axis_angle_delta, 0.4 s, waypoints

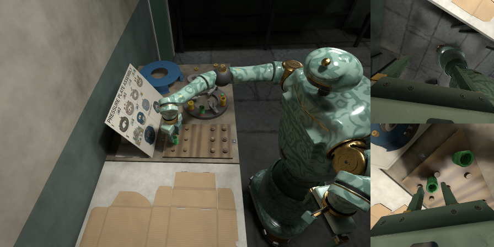R 666 -143 58, 0 0 -100, -61 -79 0, 43. L 284 378 220, 0 0 -100, 0 -100 0, 110. Base. Camera 633 543 925, -3 -66 -75, -99 14 -8

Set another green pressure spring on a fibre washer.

right position: 0.0 0.1 -1.9; rotation: 0.59 -0.54 0.60 0.3
left position: 0.0 0.0 0.0
base: 0.0 0.0 0.0
